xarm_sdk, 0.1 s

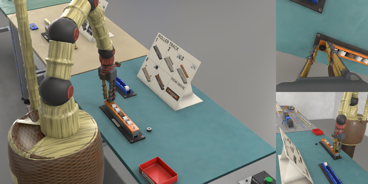R 395 423 80, 0 -1 -100, 47 -88 1, 33. Camera -253 -1412 1372, 34 77 -55, 91 -41 0
arm.set_servo_cartesian([395.4, 422.6, 80.4, 179.7, 0.2, 27.9])
arm.set_gripper_position(210)

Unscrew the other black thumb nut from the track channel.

arm.set_servo_cartesian([395.6, 422.0, 80.5, 179.6, 0.2, 18.4])
